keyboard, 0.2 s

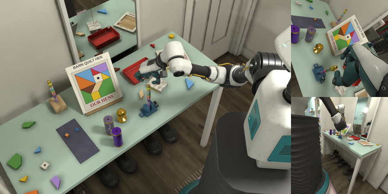R -6 1006 878, 0 100 0, -97 0 25, 23, tips 16 21 108, 17 73 108, 6 44 74, -10 40 66, -21 39 60. Base. Camera 2019, -1 78 62, 100 2 0

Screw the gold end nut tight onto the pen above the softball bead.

> a14 r15 s16 q8 z2 thumb 0 0 -1
